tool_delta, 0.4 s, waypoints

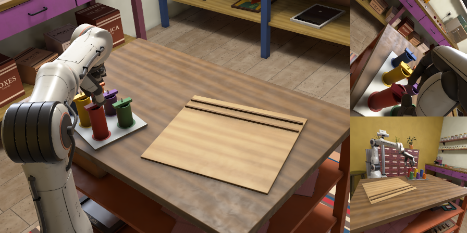R -313 757 1207, 13 97 18, -59 -7 81, 11, tips 24 43 154, 25 90 157, 9 62 105, -14 57 94, -30 55 85. Base. Camera 902, -6 57 82, 100 10 0

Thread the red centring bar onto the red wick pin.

R482487437502500506507t500494500i500505500m500500501r500500500l500500500 B500500500
